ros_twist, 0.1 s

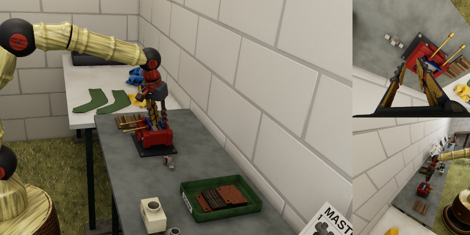R 474 -394 160, 28 -8 -96, 23 97 -1, 32. Base. Camera -655 -839 757, 86 29 -43, 35 -93 7

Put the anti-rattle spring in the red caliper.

twist: {linear: {x: -0.019, y: -0.022, z: -0.006}, angular: {x: -0.11, y: -0.12, z: -0.44}}
gripper: {position: 0.032}
cmd_vel: {linear: {x: 0.000, y: 0.000}, angular: {z: 0.00}}
